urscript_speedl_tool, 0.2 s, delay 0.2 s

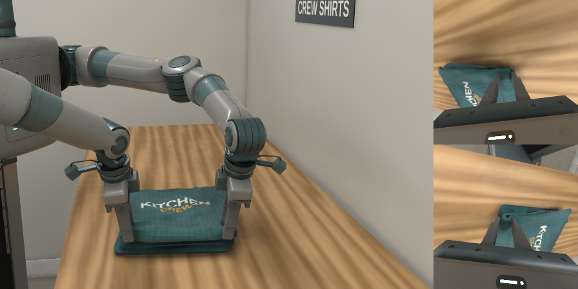R -200 501 1131, 7 93 37, -10 -36 93, 33. L 25 501 1148, -13 93 34, 10 35 -93, 34. Base. Camera 564, 0 26 97, 100 0 0

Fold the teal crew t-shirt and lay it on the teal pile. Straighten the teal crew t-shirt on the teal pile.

speedl(in_tool([-0.006, -0.021, -0.038, 0.10, -0.02, 0.01]), a=5) # right
rq_move(183) # right
speedl(in_tool([-0.004, 0.019, -0.036, -0.10, 0.03, 0.01]), a=5) # left
rq_move(177) # left
set_base([0.000, 0.000, 0.00])
